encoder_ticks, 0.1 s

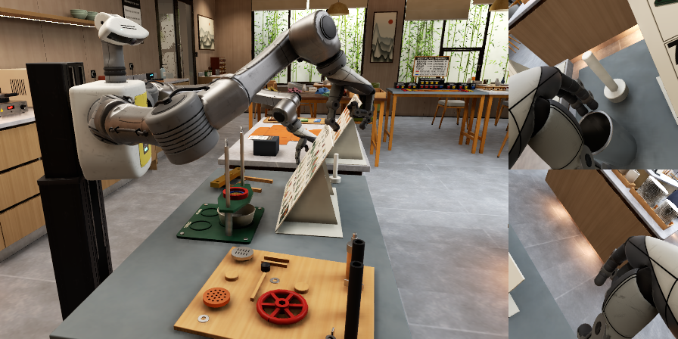R joints 63 79 -32 106 81 -83 31, 657 -395 332, 0 1 -100, 98 18 0, 36, tips 13 15 126, 16 86 128, 7 47 80, -11 44 71. L joints 77 56 -75 83 -116 59 -128, 738 204 79, 0 0 -100, -100 -1 0, 74, tips 11 -6 134, 26 -96 135, 6 -96 135, -11 -43 71. Torso joints 600. Base. Camera 323 -1226 492, 12 95 -29, 99 -13 -1
2770,2942,1684,3256,2973,1105,2405,36,13,15,126,16,86,128,7,47,80,-11,44,71,2929,2685,1196,2992,723,2714,594,74,11,-6,134,26,-96,135,6,-96,135,-11,-43,71,600,0,0,2048

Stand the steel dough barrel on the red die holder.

2769,2943,1685,3257,2973,1105,2405,36,13,15,126,16,86,128,7,47,80,-11,44,71,2923,2680,1188,2989,714,2702,602,74,11,-6,133,26,-96,135,6,-97,135,-11,-43,72,600,0,0,2048
